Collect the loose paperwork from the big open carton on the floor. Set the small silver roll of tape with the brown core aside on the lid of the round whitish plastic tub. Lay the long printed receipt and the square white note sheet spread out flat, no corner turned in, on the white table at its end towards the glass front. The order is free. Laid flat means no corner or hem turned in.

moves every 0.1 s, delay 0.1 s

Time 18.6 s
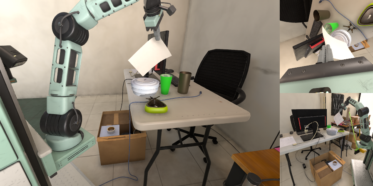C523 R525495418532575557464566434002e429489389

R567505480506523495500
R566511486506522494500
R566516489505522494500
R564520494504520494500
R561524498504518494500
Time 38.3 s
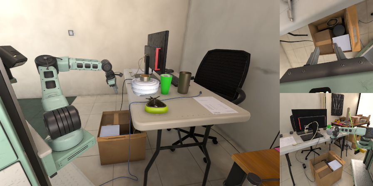C523 R451597490523593529515526405048e366534429

R476560515506485501500e496515507
R478562513507483502500e501519512
R483561511507482503500e508522518
R487560508507481504500e515527523
R492560506506478506500e523533529
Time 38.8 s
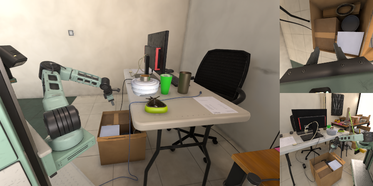C523 R441626496510590543538536415048e364543433

R496558503506475507500e532539532
R501553499505473508500e540540532
R504548496504472509500e547541530
R508540493502472509500
R512533491501471508500
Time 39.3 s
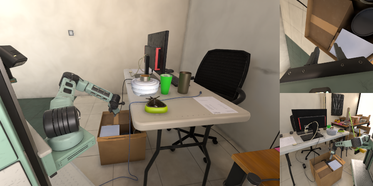C523 R439658497475585547567551445048e381563449

R515527489499471508500
R517522487498471507500
R518518486497472507500
R520515485496472506500e545533503
R522512484496472505500
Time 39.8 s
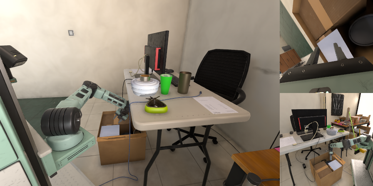C523 R448671491444580522578560483048e407580457

R522510483496472504500e540522497
R521508485496476503500e538513496
R517506488497481502500e530511496
R510503493498489501500
hold
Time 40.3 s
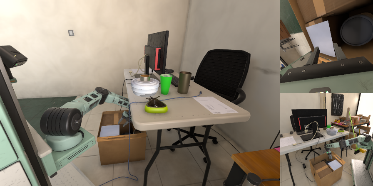C523 R459676484437577490576564512048e427591456

R500499500
hold
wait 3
R500499501
hold
hold
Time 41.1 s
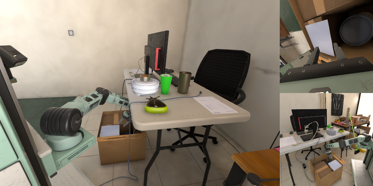C523 R459676484437577490576564512048e428592456

hold
R495508499
R491517498
R490522498500501500500
R491520499
R493519499
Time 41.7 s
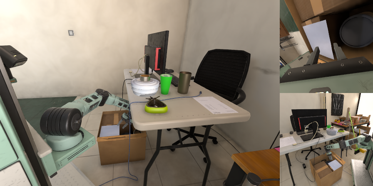C523 R457682483437577490576564512048e427595456

R493518499
R492515499
R490510498
R489505498
R488501498
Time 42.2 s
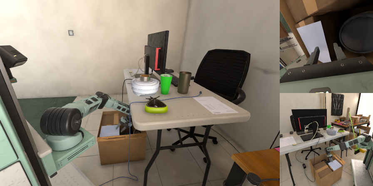C523 R452691483437577490576564512048e426600455

R487499498
R488497498
R492493499
R495487500
R496484499
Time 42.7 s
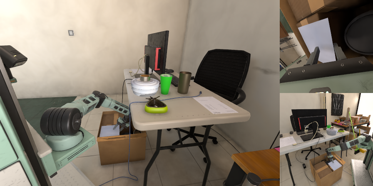C523 R447691482437577490576564512048e420598456

R495483499
R495486499
R496489500
R498494499
hold
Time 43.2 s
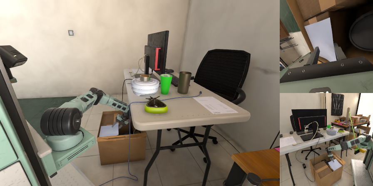C523 R444684481437577490576564512048e416593457

hold
R499499500500500500460
R499499500500500500460
R499499500500500500460
R500499500500500500460
R500499500500500500486
